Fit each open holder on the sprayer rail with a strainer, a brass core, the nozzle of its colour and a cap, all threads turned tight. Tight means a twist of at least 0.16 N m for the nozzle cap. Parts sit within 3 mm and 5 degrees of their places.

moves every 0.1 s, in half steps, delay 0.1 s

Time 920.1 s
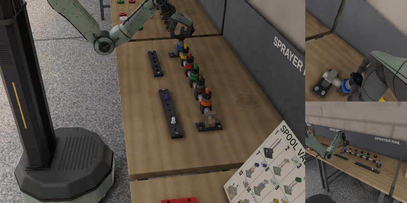C535 R535689659500600500599500517017t522531629i523580631m508554576r487552567e438682637

R500518500
R500514500
R500510500
R500506500
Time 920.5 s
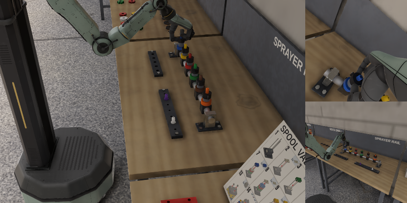C535 R536693659500600500599500517017t522531629i523580631m508554576r487552567e437684636

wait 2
Rt500503499i501496499
R500502500500498500500t501500500i500499500
Rt500499500i500501500
hold
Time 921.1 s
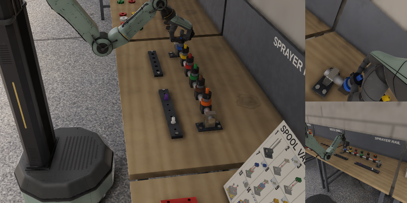C535 R535693659500600500599500517017t522531629i523580631m508554576r487552567e436684636

Rt500498500i500501500
Ri500501500
R500500500t500494501i499505500m500500501r500500501
R498496498500502500500t499491501i499510499m500499506r500498506
R495488495t497490507i498511505m500498509r500497508
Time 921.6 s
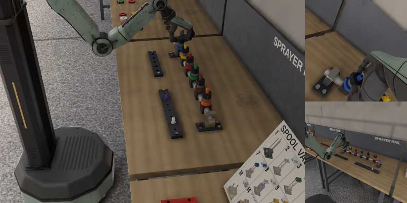C535 R535693659500600500598500517021t522529629i523582631m508554576r487552567e436684636

R491482494t497490512i498509510m500498509r500497508
R490482491t498491515i498509516m500500507r500499506
R490484491t500491513i499508514m500501505r500500504
R490486490t502491507i500506508r500500503
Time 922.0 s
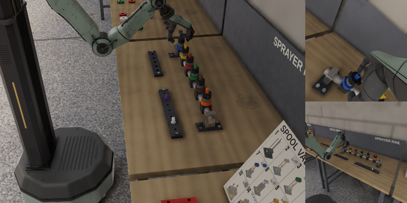C535 R534690658500600500599500517041t519515641i520597641m508552586r487548577e436684636

R488488489t501493503i500508503
R485492486
R481498485t499497500
R476500486
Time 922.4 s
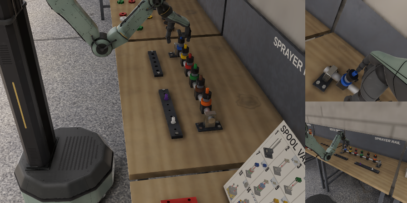C535 R531688655501600500599499517056t521506649i520607650m508553589r487548579e436684635

R476500488
R478498489
R477500491
R475500494
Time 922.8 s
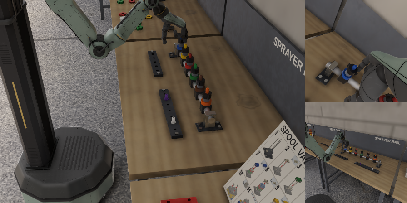C535 R526687652501600500599499517058t520504649i519609650m508553589r487548579e432686633

R469500499
R465500510
R466500523i501496501
R476500535
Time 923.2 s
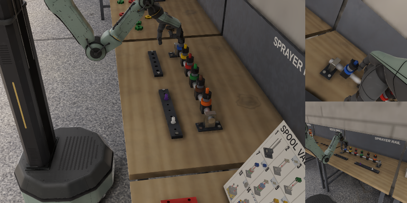C535 R520688652501600500599499516059t520504649i518611649m508553589r487548579e428689633

R488502542i503498500
R504502544i503501500
R518502539i502502500
R530502529i502504500
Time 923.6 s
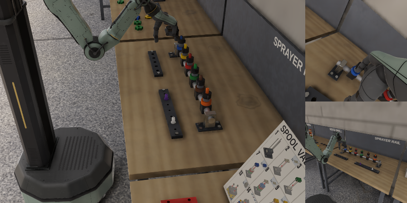C535 R516688658501600500599499516057t520504648i519605650m508553589r487548579e426689636

R537500517i501505500
R539500499
R538500484i499505499
R529500470
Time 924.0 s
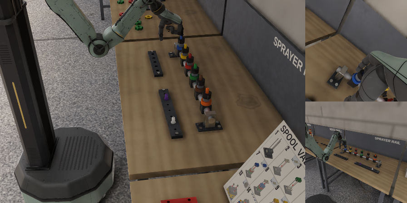C535 R524688664500600500599500517057t520504649i522607651m508553589r487548579e432686638

R517500461i498504499
R501500459i498502500
R488500460i498500500
R477500468i498499500
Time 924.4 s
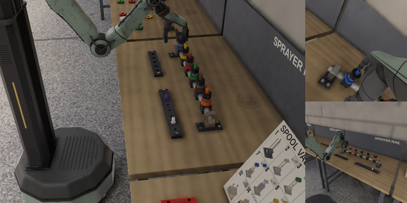C535 R528688656500600500599500517060t520504649i521612650m508553589r487548579e434685635

R466502476i498497500
R459502493i499496500
R459500509i500495501
R468500525i501494501
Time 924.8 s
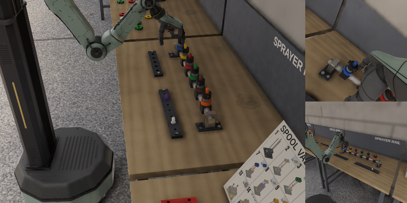C535 R523688651501600501599499517061t520504648i518613649m508553589r487548579e429688633

R477502538
R492502545
R506502545i502500500
R520500537i502502500
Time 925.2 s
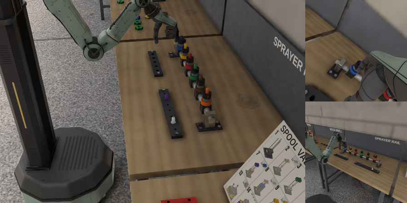C535 R516688658501600500599499516057t520504648i518605650m508553589r487548579e425690635

R533500528i502504500
R540500513i501505500
R542500497i500506500
R535500479i500506499
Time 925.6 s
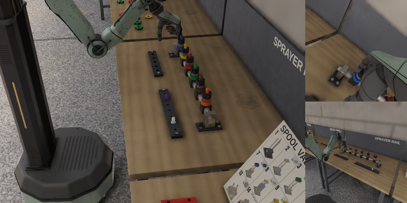C535 R521688664500600500599500516056t520504649i520604650m508553589r487548579e430687638

R526500467i499505499
R513502460
R501500459i498502500
R490500465i498500500
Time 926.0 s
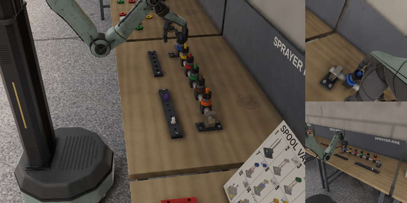C535 R528689658500600500599500517060t520504649i521611650m508553589r487548579e434685636

R483500474
R481502483i498497500
R479500491i499496500
R480500498i499495500
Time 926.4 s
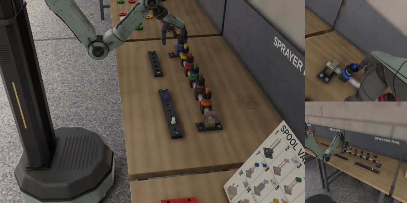C535 R525689652500600501599499517061t520504648i519613649m508553589r487548579e431687633

R479500501i500492501
R481500504i500489501
R483500502i501485502
R485498503i502482503
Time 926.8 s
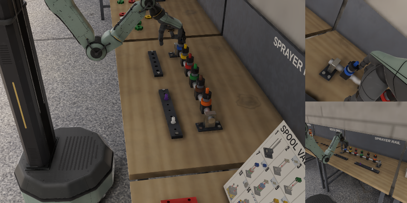C535 R522689652501600500599499516064t520503648i518619648m508553589r487548579e429688633

Ri502479503
Ri503477503
Ri503475503
Ri504473503
